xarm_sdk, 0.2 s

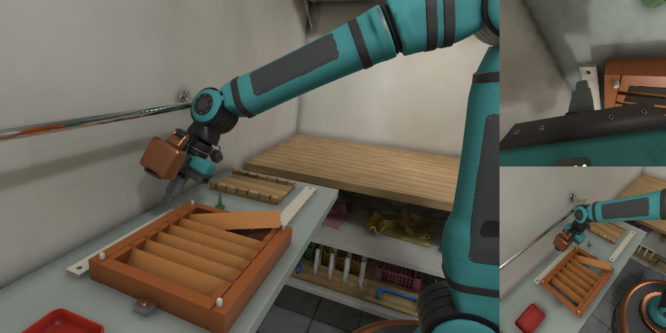R 635 257 39, 22 42 -88, -93 -20 -32, 0. Camera 96 704 345, 56 -77 -30, -80 -60 6
arm.set_servo_cartesian([635.2, 257.0, 39.2, -160.0, 20.3, -70.8])
arm.set_gripper_position(0)

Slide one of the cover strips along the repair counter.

arm.set_servo_cartesian([633.9, 264.3, 37.1, -160.8, 19.4, -71.6])
